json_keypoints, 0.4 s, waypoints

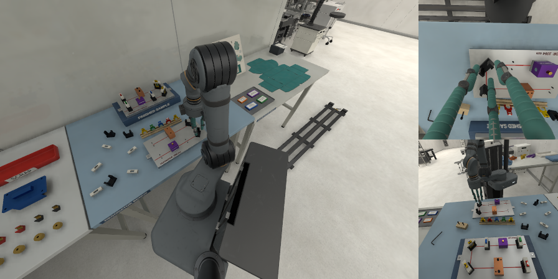R 219 -333 69, 1 0 -100, -24 97 0, 44. Base. Camera -33 101 663, 22 -54 -81, -92 -38 0
{"arm": {"points": [217.7, -333.1, 189.1, 226.8, -364.2, 69.2, 211.3, -302.2, 69.0]}, "base": [0.0, 0.0, 0.000]}

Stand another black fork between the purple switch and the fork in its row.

{"arm": {"points": [346.5, -284.0, 217.3, 344.3, -316.1, 97.4, 350.9, -252.5, 97.3]}}
